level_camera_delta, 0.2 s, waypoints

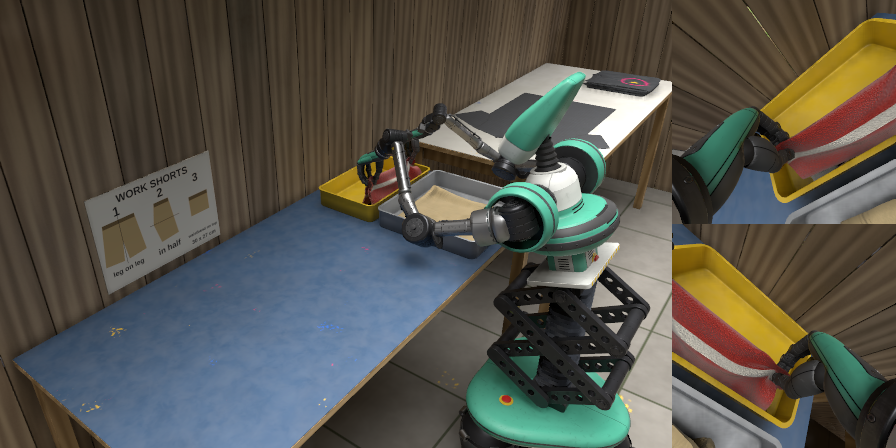R 252 915 2079, -1 100 0, -83 -1 56, 3, tips 19 37 124, 20 57 125, 8 54 127, -12 49 122, -27 49 109. L 103 912 1898, -1 100 1, 74 1 -67, 2, tips 17 -38 124, 22 -55 126, 3 -55 125, -13 -49 122, -27 -50 109. Base. Camera 1035, -1 50 87, 100 3 0

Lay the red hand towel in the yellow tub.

R491504508499500499497t502537480i500478490m497485493r500499500l500500500 L491505507498500499498t504460478i498525488m501512494r500501499l500500500 B500500500
